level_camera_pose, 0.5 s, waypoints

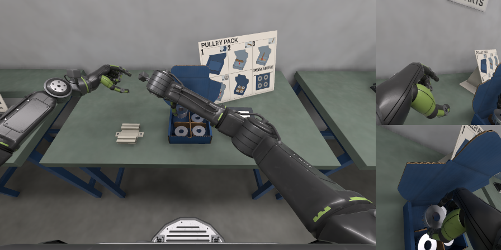R -27 474 461, 0 100 0, 60 0 80, 34, tips 15 13 124, 15 80 126, 6 45 63, -10 43 56, -22 42 51. L -242 384 521, 76 60 23, 1 35 -94, 39, tips 15 -9 124, 15 -84 125, 6 -43 74, -10 -40 66, -21 -39 60. Base. Head 0 52. Camera 580, 0 79 62, 100 0 0
R493619365500600500560500580034t500500500i500500500m500500500r500500500l500500500 L439596380576560523501535406039t500500500i500500500m500500500r500500500l500500500 B500500500 E500500

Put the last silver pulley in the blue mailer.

R494624367500600500569500572019t502518498i501482497l501499501 Li500499500
